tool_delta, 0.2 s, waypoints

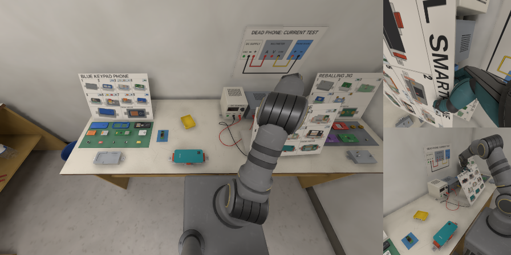R 521 498 465, 73 58 -36, 2 51 86, 35, tips 14 11 104, 18 58 105, 4 58 105. Base. Camera 737, 0 82 57, 100 0 0

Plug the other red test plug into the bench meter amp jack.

R496500493500500500498t501503500i500500500m500500500 B500500500
